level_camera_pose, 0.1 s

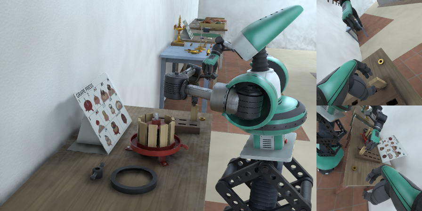R 332 487 2016, 0 100 1, -63 1 -77, 28, tips 15 26 125, 23 69 125, 6 68 125, -10 40 66, -21 39 60. L 212 556 1735, 0 100 0, -12 0 -99, 30, tips 15 -25 124, 23 -70 126, 6 -69 125, -10 -40 67, -22 -39 60. Base. Camera 697, 1 32 95, 100 -4 0
R583622754500600501437501423028t500500500i500500500m500500500r500500500l500500500 L553639684500600500488500401030t500500500i500500500m500500500r500500500l500500500 B500500500

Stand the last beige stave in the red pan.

Rr500501500l500500499 L553643684500600500488500401030m500499500r500499500
